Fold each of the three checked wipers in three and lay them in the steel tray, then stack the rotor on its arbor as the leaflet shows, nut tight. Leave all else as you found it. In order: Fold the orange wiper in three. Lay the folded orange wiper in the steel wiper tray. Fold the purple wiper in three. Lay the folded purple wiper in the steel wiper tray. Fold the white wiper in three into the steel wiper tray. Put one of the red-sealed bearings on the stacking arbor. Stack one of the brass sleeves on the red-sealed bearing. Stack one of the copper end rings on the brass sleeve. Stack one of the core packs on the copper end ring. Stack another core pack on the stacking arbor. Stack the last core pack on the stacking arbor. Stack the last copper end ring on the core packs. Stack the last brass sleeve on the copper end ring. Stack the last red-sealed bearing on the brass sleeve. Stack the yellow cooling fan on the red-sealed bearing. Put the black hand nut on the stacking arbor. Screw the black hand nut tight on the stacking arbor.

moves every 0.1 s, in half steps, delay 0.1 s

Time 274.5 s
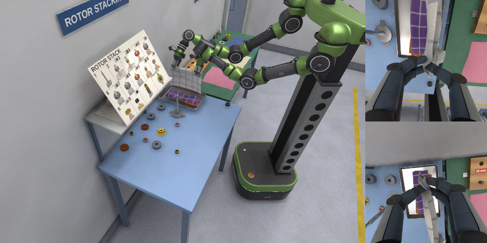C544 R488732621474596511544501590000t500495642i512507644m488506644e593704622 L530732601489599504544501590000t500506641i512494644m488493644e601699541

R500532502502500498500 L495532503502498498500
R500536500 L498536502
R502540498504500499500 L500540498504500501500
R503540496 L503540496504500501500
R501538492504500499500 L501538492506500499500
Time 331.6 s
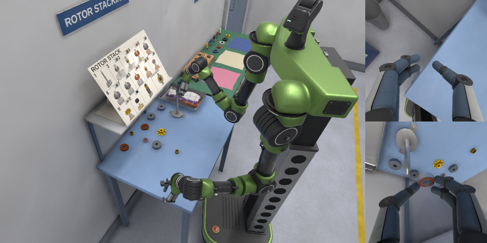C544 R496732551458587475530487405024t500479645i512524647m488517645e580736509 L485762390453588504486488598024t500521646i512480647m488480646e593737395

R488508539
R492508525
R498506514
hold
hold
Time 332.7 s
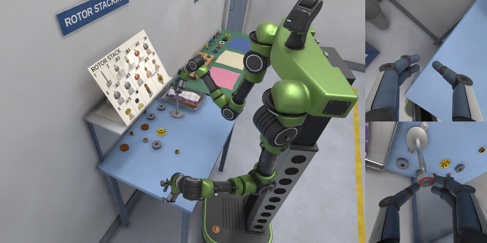C544 R493735558458587475529487405024t500479645i512524647m488517645e576735513 L485762390453588504486488598024t500521646i512480647m488480646e593737395

hold
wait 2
R502500498
R502502498
R502504500
R502506500
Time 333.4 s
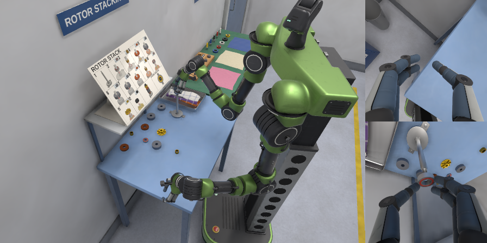C544 R493736559458587475529487405024t500479645i512524647m488517645e577735513 L485762390453588504486488598024t500521646i512480647m488480646e593737395

R502508500
R502508498
R502508498
R502506498
R502506498
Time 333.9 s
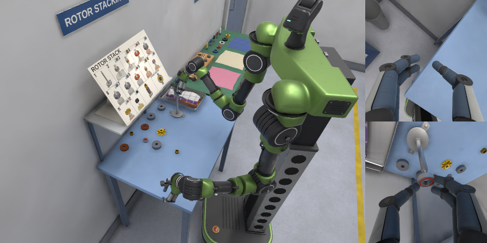C544 R493737559458587475529487405024t500479645i512524647m488517645e577736512 L485762390453588504486488598024t500521646i512480647m488480646e593737395

R502508498
R502508498
R502508500
R502506500
R502506500
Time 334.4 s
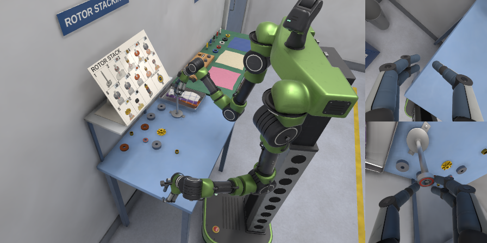C544 R493739559458587475529487405024t500479645i512524647m488517645e578736512 L485762390453588504486488598024t500521646i512480647m488480646e593737395

R502508498
R502508498
R502506498
hold
hold
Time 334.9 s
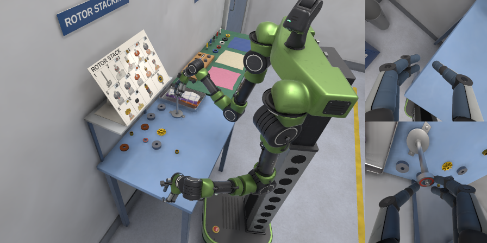C544 R493741559458587475529487405024t500479645i512524647m488517645e579736511 L485762390453588504486488598024t500521646i512480647m488480646e593737395

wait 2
R502502498
R505504497
R505506497
R503508496
R502508498
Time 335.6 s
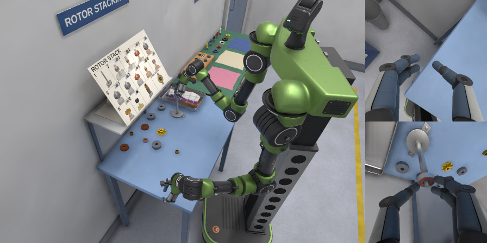C544 R493742558458587475529487405024t500479645i512524647m488517645e580736510 L485762390453588504486488598024t500521646i512480647m488480646e593737395

R502510498
R502508500
R502508500
R502508498
R502510498
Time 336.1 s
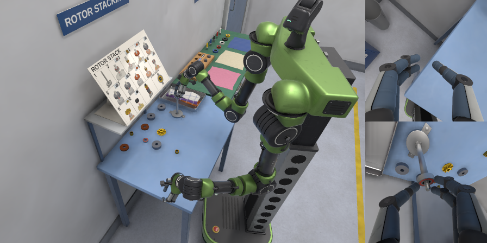C544 R493744558458587475529487405024t500479645i512524647m488517645e581736510 L485762390453588504486488598024t500521646i512480647m488480646e593737395

R500510498
R500510498
R500510498
R500510498t500507498i500490498m500499500
R500510498t500509497i500489497m500498499
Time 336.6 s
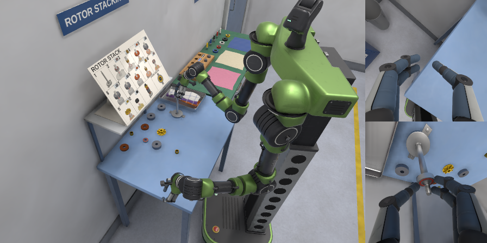C544 R493746558458587475529487405024t500479645i512524647m488517645e582736509 L485761390453588504486488598024t500521646i512480647m488480646e593737395

R500496498t500511497i500488497m500496499
Rt500510496i500487496
Rt500511496i500486496
hold
hold
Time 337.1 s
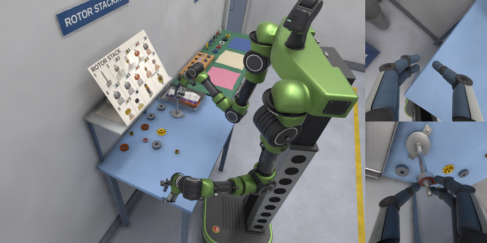C544 R493746558458587475529487405021t500480645i512524647m488513644e582736509 L484761390453588504486488598024t500521646i512480647m488480646e593737395

hold
R500498498500502500500t500512496i500485495m500498499
R502500498500504500500i500484495
R502504498500506500500m500498499
R502506498
R502508498t500509497i500486496m500501501
R502510498t500504499i500490497m500505502
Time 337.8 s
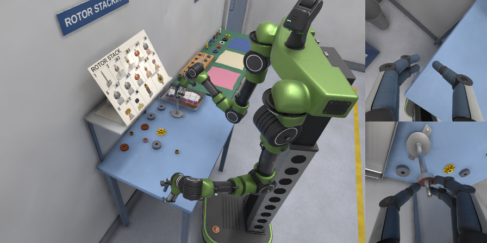C544 R493747558458587476527487405020t500480645i512524647m488511643e582737509 L485762390453588504486488598024t500521646i512480647m488480646e593737395

R502512498
R502514498m500504501
R502514498i500491498
R502514500
R502514500
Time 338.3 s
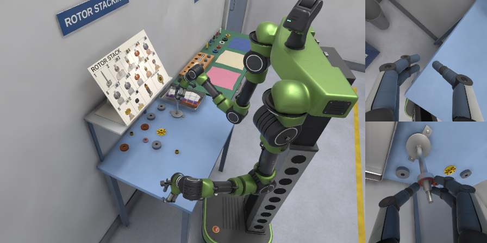C544 R493750558457587476527487405024t500479645i512524647m488516645e583737508 L485762390453588504486488598024t500521646i512480647m488480646e593737395

R502514500
R502514498
R502512498
R502512498
R502514498
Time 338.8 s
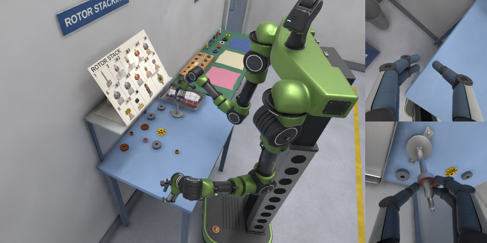C544 R494753558457587476527487405024t500479645i512524647m488516645e584737507 L485762390453588504486488598024t500521646i512480647m488480646e593737395

R502514500
R502514500
R502514500
R502514498
R502514498
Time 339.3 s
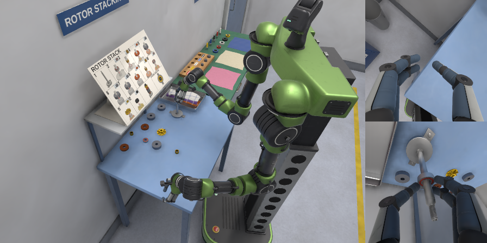C544 R494756558458587476527487405024t500479645i512524647m488516645e585737506 L485762390453588504486488598024t500521646i512480647m488480646e593737395

R500514498
R500514500
R502514500
R502514500
R502512498
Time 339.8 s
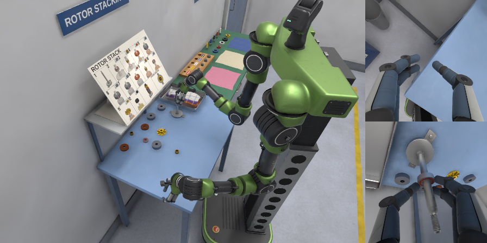C544 R493759558457587476527487405024t500479645i512524647m488516645e586737505 L485762390453588504486488598024t500521646i512480647m488480646e593737395

R502508498
hold
hold
hold
hold
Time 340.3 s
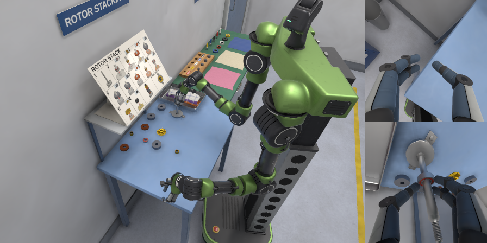C544 R494761558457587476527487405024t500479645i512524647m488516645e587737505 L485762390453588504486488598024t500521646i512480647m488480646e593737395

R502504500
R502508500
R502512500
R502514498
R502514498
R502514498
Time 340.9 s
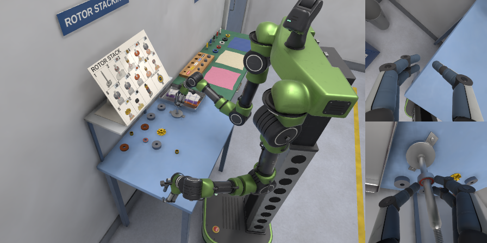C544 R494763558457587476527487405024t500479645i512524647m488516645e587737505 L485762390453588504486488598024t500521646i512480647m488480646e593737395

R500514500
R500514500
R502514500
R502514498
R502514498
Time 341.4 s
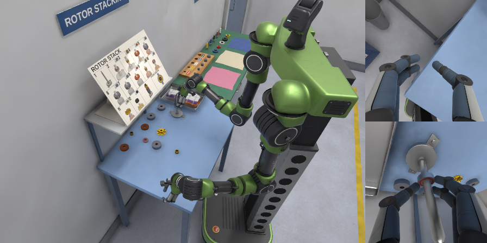C544 R493766558457587476527487405024t500479645i512524647m488516645e588737504 L485762390453588504486488598024t500521646i512480647m488480646e593737395

R502512498
R502512500
R502514500
R502514500
R502514498
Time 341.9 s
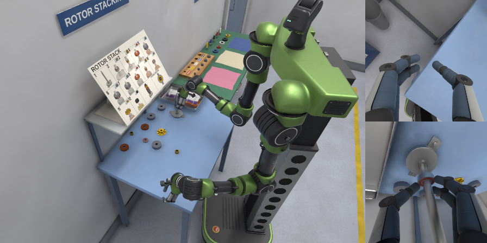C544 R493769558457587476527487405024t500479645i512524647m488516645e589737504 L485762390453588504486488598024t500521646i512480647m488480646e593737395

R502514498
R502514498
R502514500
R502514500
R502514500
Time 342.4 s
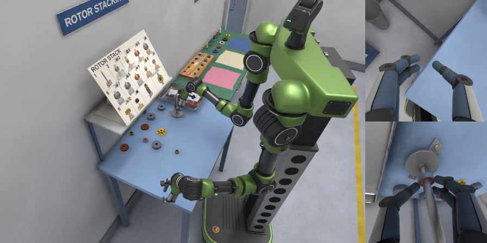C544 R494772558457587476527487405024t500479645i512524647m488516645e589737503 L485762390453588504486488598024t500521646i512480647m488480646e593737395

R502514498
R500514498
R500514498
R502514500
R502514500
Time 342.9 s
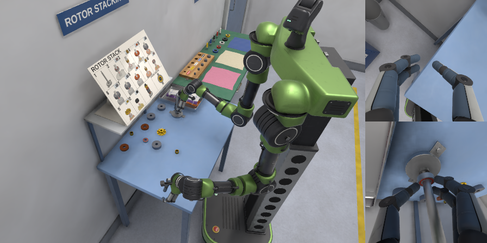C544 R493775558457587476527487405024t500479645i512524647m488516645e590737503 L485762390453588504486488598024t500521646i512480647m488480646e593737395

R502510500
R502508500
hold
R502504498
R502504498
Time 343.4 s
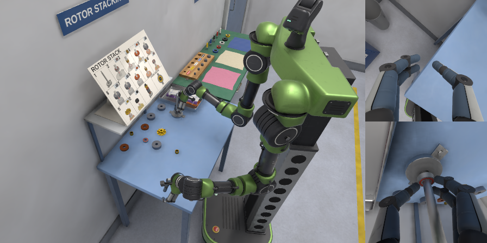C544 R494778558457587476527487405024t500479645i512524647m488516645e590737503 L485762390453588504486488598024t500521646i512480647m488480646e593737395

R500506498
hold
R502504500
R502506500
R502508500t500506499i500489497m500499500
